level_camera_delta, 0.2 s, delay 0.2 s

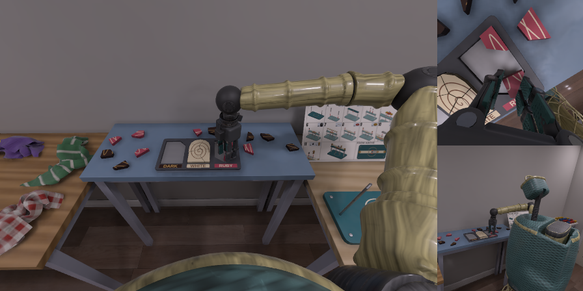R 34 516 503, 0 100 0, 60 0 -80, 35. Head -16 44. Camera 565, 0 69 72, 100 0 0

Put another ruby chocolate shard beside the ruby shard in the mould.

R500507500500500500496
